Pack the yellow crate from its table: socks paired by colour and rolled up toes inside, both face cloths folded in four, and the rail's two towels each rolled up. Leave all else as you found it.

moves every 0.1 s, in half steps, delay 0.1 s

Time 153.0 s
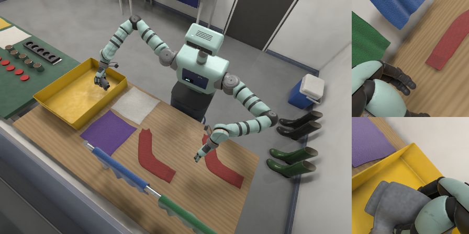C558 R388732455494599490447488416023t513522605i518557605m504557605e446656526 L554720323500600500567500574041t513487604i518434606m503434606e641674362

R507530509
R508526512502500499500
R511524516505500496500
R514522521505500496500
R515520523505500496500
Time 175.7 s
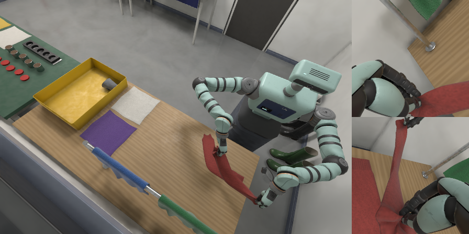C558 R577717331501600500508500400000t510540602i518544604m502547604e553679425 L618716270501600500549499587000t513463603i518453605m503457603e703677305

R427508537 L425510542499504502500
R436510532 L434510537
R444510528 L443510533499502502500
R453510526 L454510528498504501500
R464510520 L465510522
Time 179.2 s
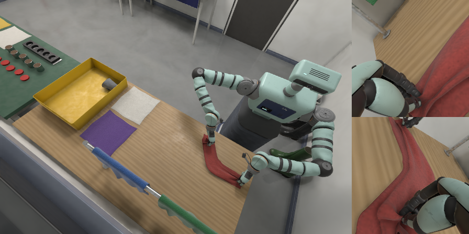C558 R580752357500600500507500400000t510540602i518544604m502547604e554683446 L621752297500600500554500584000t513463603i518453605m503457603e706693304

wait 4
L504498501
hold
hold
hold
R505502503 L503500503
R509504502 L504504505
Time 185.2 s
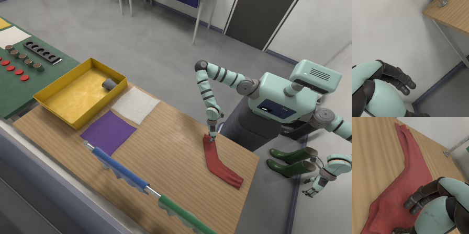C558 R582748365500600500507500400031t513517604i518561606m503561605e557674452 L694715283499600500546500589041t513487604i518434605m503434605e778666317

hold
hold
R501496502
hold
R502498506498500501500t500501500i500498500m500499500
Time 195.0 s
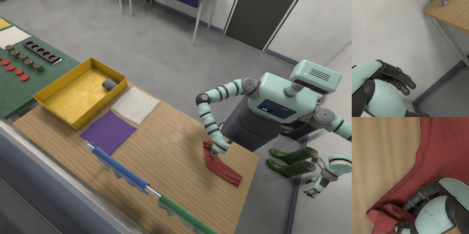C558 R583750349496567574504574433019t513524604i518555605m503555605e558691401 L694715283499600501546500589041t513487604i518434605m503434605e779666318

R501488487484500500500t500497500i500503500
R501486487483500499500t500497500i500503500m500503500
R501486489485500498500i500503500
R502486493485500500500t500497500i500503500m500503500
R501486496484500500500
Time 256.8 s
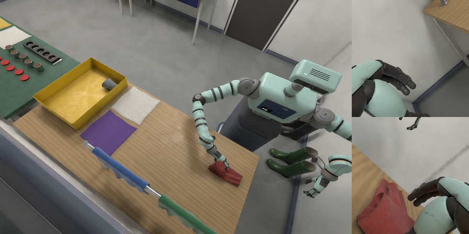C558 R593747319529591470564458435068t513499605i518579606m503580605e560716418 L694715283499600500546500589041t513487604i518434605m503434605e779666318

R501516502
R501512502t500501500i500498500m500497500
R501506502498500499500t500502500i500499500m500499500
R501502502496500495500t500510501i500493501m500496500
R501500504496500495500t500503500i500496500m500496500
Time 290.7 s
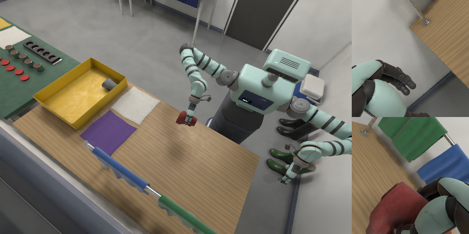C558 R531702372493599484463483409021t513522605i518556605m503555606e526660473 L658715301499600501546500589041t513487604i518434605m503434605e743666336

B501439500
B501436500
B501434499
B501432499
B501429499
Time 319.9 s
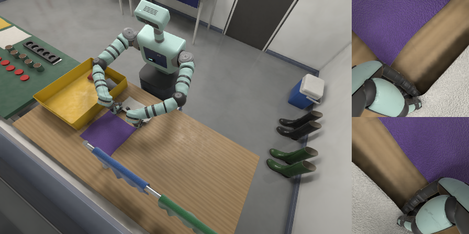C558 R423752416541559569470580449000t514534604i518547605m503547604e389700470 L464752392541559569530419551000t512464603i517453605m502454604e521691400

hold
hold
R501496504499500502500i499482492m501492496
Rt501520491i499487495m501494498 L501496502498500501500t503481491i499515494m502505498
R499494502497500503500t500506498i500496499m501500500 L501494502496500501500t502496498i500505498m501500500
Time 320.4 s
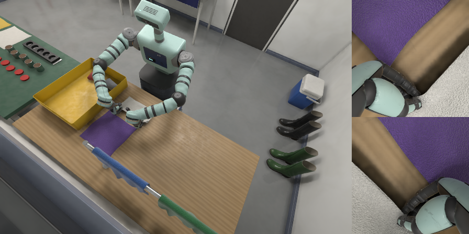C558 R423752416541559569470580449000t514534604i517546605m503547604e390700469 L464753392541559569530419551000t512464603i517453605m502454604e521692400

Rt499496501i501503501m500503501 L502492501t501505501i501499500m501497501
R499492502496500501500t498492501i500506501m500506501 L502492501496500501500t501509501i502494500m500494501
R499492502496500501500t498495500i500504500m500503500 L501492502497500503500t501507501i501497500m500496501
R498490499493502504500t499493500i500505500m500505500 L498490501493500506500t500508500i501494500m500495500
R496488493490502507500t500498500i500501500m500501500 L496488495490500507500t500503500i500498500m500498500
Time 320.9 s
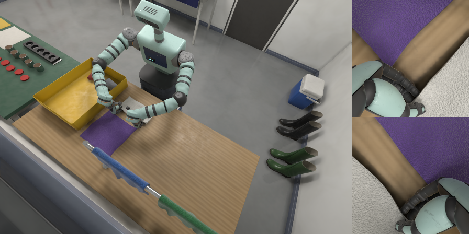C558 R423751416539563566467577446012t512527604i518552605m503552605e388700470 L464751392539563566532423555013t513473604i518448605m503448605e524690400

R495486489488500508500t500497500i500503500m500503500 L493486490488500508500t500503500i500497500m500497500
R492484488486500508500m500502500 L490486486488500508500t500502500i500498500m500497500
R490482488486500508500t500498500i500503500 L490484488488500508500m500498500
R493482491486500508500t500498500m500502500 L494482493486500508500t500502500i500498500m500498500
R499480498484500511500t500498500i500502500m500502500 L499478498482500511500
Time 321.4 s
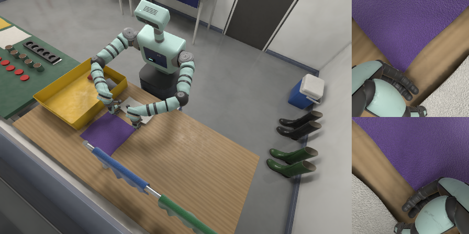C558 R420748412534574558462567436019t512524604i518555606m503555605e386697472 L461748388535574558538433563020t513477604i518445605m503444605e526688399

R501476504480500512500t500498500i500502500m500502500 L503474503479498512500t500502500i500498500m500498500
R502470506479500512500t500498500m500502500 L504470505479498512500
R502466506479500512500t500498500i500502500m500502500 L502468506479500514500t500502500i500498500m500498500
R502464506479500514500 L501464504479502514500t500502500
R504466505479498512500 L503464503480500512500
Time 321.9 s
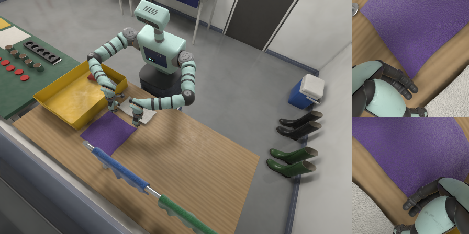C558 R420741412524588541455548425024t512521604i518558606m503558605e380693476 L461741388524588541545452576025t512479604i518442605m503442605e535683398

R505476505485494506500 L509472502486500508500
R508488506492488502500t501499500 L516482498493502504500
R510494506494482500500 L523486493495502504500
R512494507492478500500e498520507 L527484492495502504500
R513492509491476498500e498522507 L529480492493502504500
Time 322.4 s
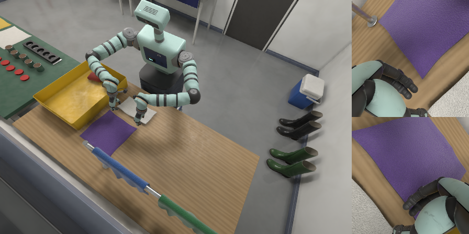C558 R422738413517593534464538415026t513520604i518558606m503558605e378694478 L466736386519593533548462579026t512480604i518442605m503441605e543680399

R515492510491476498500t500499500i500501500m500501500 L531480493493502504500t500501500i500499500m500499500
R515492510491474498500 L531480493493502504500
R515492508491474498500 L531480491493502506500
R515494508491474498500 L531480491493502506500
R515492508489474499500 L531480491493502504500
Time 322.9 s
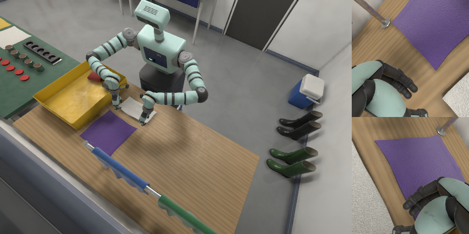C558 R426737414511595530484531406027t513520604i518559606m503559605e377697480 L473732384516595526551470580028t512481604i518441605m503441605e552678400

R513492511489474499500 L531480491493502504500
R513492511491474498500 L531480493493502504500
R513492509491476498500 L529480494493504504500
R513492509491476498500t500499500 L531478491493504504500
R515492508491474498500 L531480491493502504500
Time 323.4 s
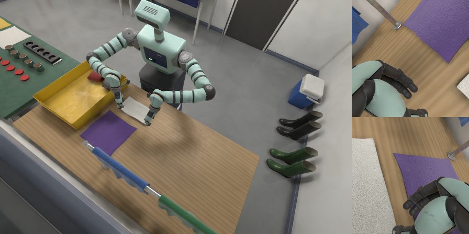C558 R429736416506597523508522403027t513520604i518559606m503559605e375701483 L482727381512598519555478581028t512481604i518441605m503441605e562676403

R515494510490474501500 L531480491493502504500
R513494511489474499500 L529480492493502506500
R513492509491474498500i500501500m500501500 L531480491493502506500t500501500i500499500m500499500
R513492509491476498500 L531480491493502504500
R513492509491476498500e504522507 L531480491493502504500
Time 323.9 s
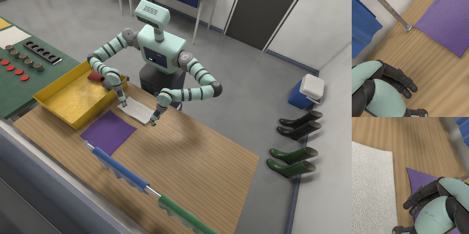C558 R434734418501599514535512407029t513519604i518560606m503560605e375705486 L491722377507599511557487581029t512481604i518440605m503440605e574673409

R513494511491474498500 L531480491493502504500
R513492511489474499500 L531480493493502504500
R513492511489474499500 L529480494493502504500
R513494509492474500500 L529480492493502506500
R513494509492476500500 L527482492493502506500
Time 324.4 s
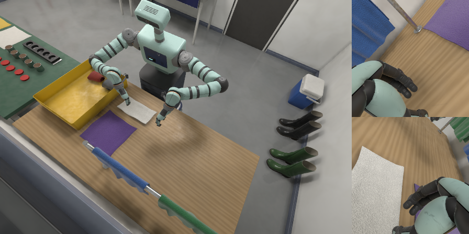C558 R437733420500600505557504418029t513519604i518560606m503560605e375709487 L499718374502600504559495580029t512481604i518440605m503440605e583670416

R510494507491480498500t500499500 L526482495493502504500
R507494509493484498500 L520486496494502502500
R504494507496488499500 L513488496496502501500
hold
R501498502500498500500 L502494501
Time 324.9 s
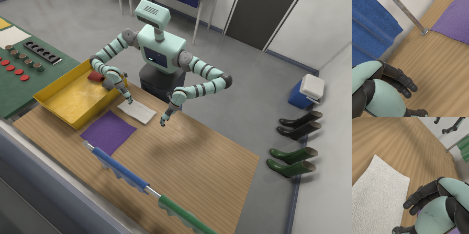C558 R439732421500600500567500426030t513518604i518560606m503560605e375711488 L504715372500600500561500580029t512481604i518440605m503440605e587667420

hold
hold
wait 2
L497498505
R499496502
hold
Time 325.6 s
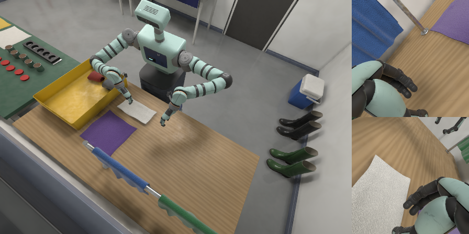C558 R439732421500600500567500426030t513518604i518560606m503560605e375711488 L504715373500600500561500580029t512481604i518440605m503440605e587667420

hold
R509504502500496500500t500499500i500501500m500501500
R520514498500490500500t500498500i500502500m500502500
R530520496500488500500
R536524494500486500500t500498500i500502500m500503500
R536526494500482500500m500502500
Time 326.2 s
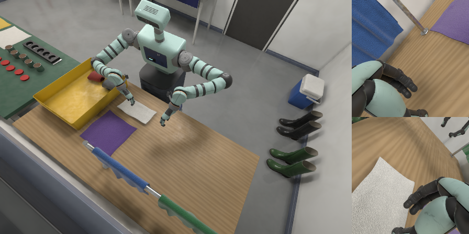C558 R444736420500600500573500431033t513517604i518562606m503562605e379714485 L504715373500600500561500580029t512481604i518440605m503440605e587667420

R532526495500482500500t500498500i500502500m500502500
R526526497498482499500t500498500i500502500
R520526498498482499500t500497500i500502500m500502500
R513526501500484500500i500502500
R507526502500488500500
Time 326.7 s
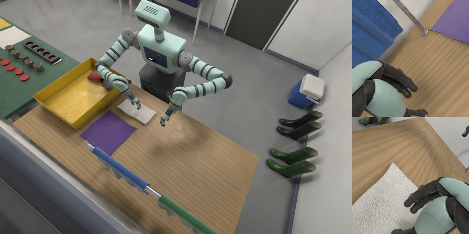C558 R451744418500600500583500445038t512514604i518565606m503565605e385719482 L504715373500600500561500580029t512481604i518440605m503440605e587667420

R502526501500492500500e513524503 L499496502
R501524502
R499520502
R499518502
R501514502
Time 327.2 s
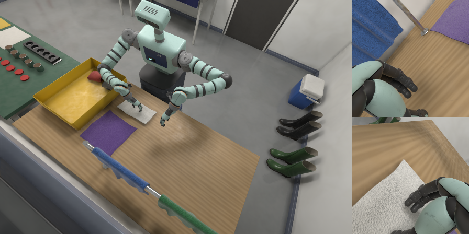C558 R452751418500600500586500449040t512513604i518566606m503566605e387723483 L504715373500600500561500580029t512481604i518440605m503440605e587668420

R501510504
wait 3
R499500502t501500500
R499502502
hold
R499502502i500500499
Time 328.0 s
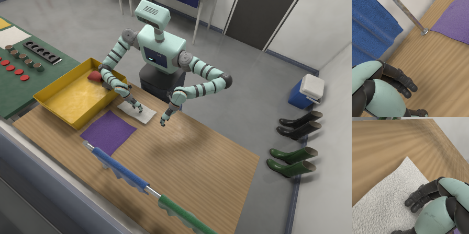C558 R452754418500600500586500449040t512513604i518566605m503565605e387725484 L504715373500600500561500580029t512481604i518440605m503440605e587668420

Rt501503500i500498499m500499500
R499504502t501510499i500493499m500497499
Rt501517497i499489499m500495499
Rt501519496i499488498m500494499
Rt502522494i499485497m500492499
Rt501513496m500493499
R499502502t501509498i500491498m500494500
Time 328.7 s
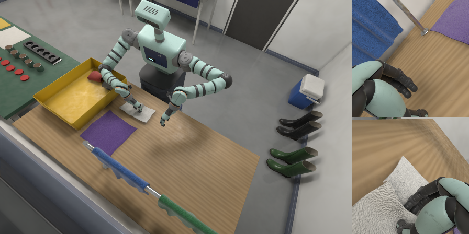C558 R452754418500600500586500449014t513531601i517555604m503559604e388725484 L504715373500600500561500580029t512481604i518440605m503440605e587668420

Rt500505499i500494499
Rt501507498i500492498m500495500
Rt501506498
Rt501512496i500489497m501494499
hold
Rt502518492i500485494m501492497
Rt502520491i500483494m500492497
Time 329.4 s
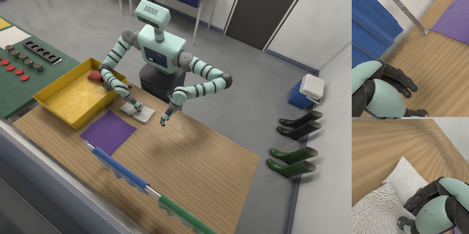C558 R452754418500600500586500449005t514533602i518551604m504552604e388725484 L504715373500600500561500580029t512481604i518440605m503440605e587668420

Rt502520490i500483493m500491497
Rt502521490i499483493
Ri498482493m500491497
hold
Rt502522489i498482492m500491496
Rt502523489i497482492m500490497
R499502504
Ri499481491m501490496
Rt504524488i503481492
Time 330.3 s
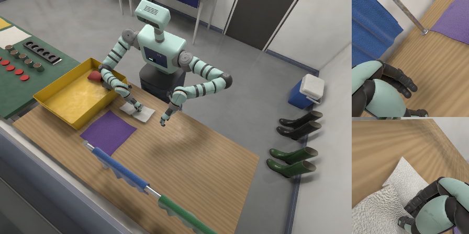C558 R452754418500600500586500449004t512533602i514549604m503550605e388725484 L504715373500600500561500580029t512481604i518440605m503440605e587668420

R499504502
hold
Rm500490496
hold
R498496501
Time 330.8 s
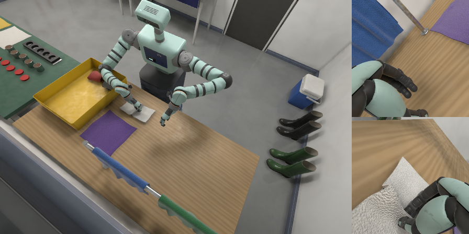C558 R453754418500600500586500449004t512533603i514549605m504550605e388725484 L504715373500600500561500580029t512481604i518440605m503440605e587668420

R496494501
R497492503
R499482504t504525487
R499474504
R499470502
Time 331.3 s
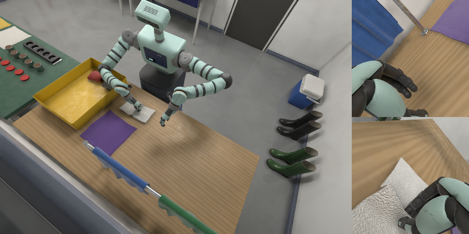C558 R452752418500600500586500449004t512533603i514549605m504550605e387724484 L504715373500600500561500580029t512481604i518440605m503440605e587668420

R499468502
R501468502m500490495
R500464500
R499462502
R499460502
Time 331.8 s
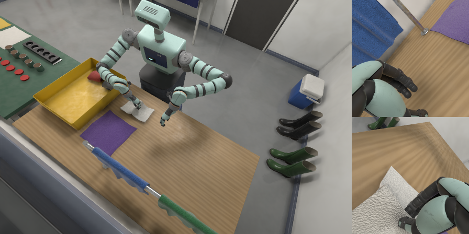C558 R452743418500600500586500449004t512533603i514549605m504549605e385717481 L504715373500600500561500580029t512481604i518440605m503440605e587668420

R498460501
R498458499
R498456499
R498454501
R498452501
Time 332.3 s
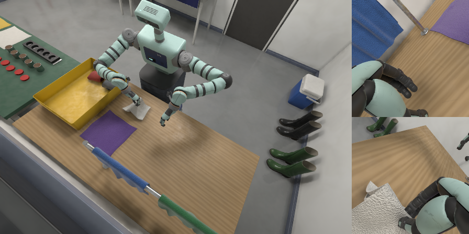C558 R452732417500600500586500449004t512533603i514549605m504549605e384709478 L504715373500600500561500580029t512481604i518440605m503440605e587668420

R498452499
R498450499e501476489
R498450499
R498452499
R498460501
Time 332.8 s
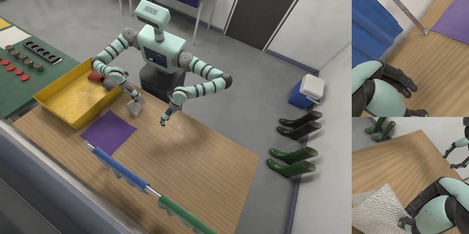C558 R451719416500600500586500449004t512533603i514549605m504549605e383701475 L504715373500600500561500580029t512481604i518440605m503440605e587668420

R498466501
R498476501
hold
hold
hold
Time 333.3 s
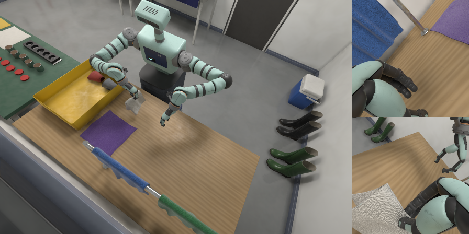C558 R451713416500600500586500449004t512533603i514549605m504549605e383698474 L504715373500600500561500580029t512481604i518440605m503440605e587668420

hold
hold
hold
hold
hold
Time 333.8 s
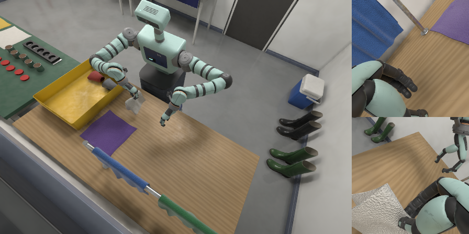C558 R451713416500600500586500449004t512533603i514549605m504549605e383698474 L504715373500600500561500580029t512481604i518440605m503440605e587668420

hold
hold
hold
hold
hold
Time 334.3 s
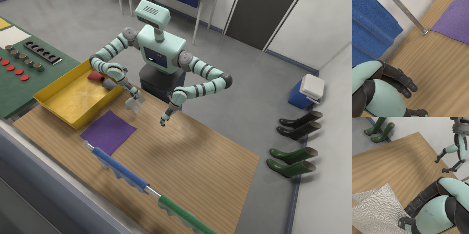C558 R451713416500600500586500449004t512533603i514549605m504549605e383698474 L504715373500600500561500580029t512481604i518440605m503440605e587668420

hold
hold
hold
hold
hold
